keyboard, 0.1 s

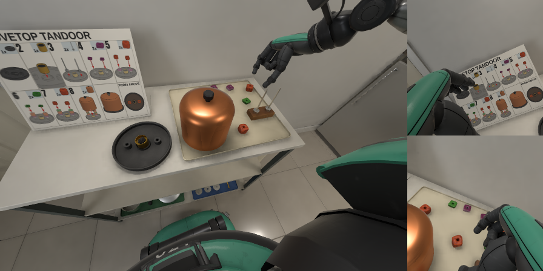R 188 223 387, -33 94 -8, -23 0 97, 37, tips 15 11 125, 15 82 126, 6 43 74, -10 40 66, -22 39 60. L -366 78 131, 12 91 40, 32 35 -88, 96, tips 15 12 123, 21 -106 124, 4 -106 125, -13 -107 122, -28 -104 102. Base. Camera 442, 5 82 58, 100 -6 0

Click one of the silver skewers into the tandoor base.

R> d23 f2 w8
